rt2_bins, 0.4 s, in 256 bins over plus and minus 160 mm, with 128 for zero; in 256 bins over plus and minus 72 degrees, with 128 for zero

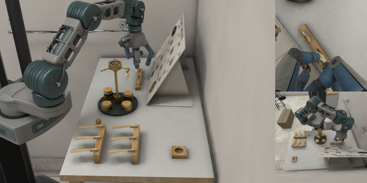R 274 504 92, 0 1 -100, -65 76 0, 13, tips 0 -16 157, -23 0 98, 0 16 158, -51 0 158. Base. Camera 1058 -693 803, -47 72 -52, 85 53 -3

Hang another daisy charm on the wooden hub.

0 124 105 142 128 128 158 254 128 128 128 128 128 128 128 128 128 128 128 128 128 128 128
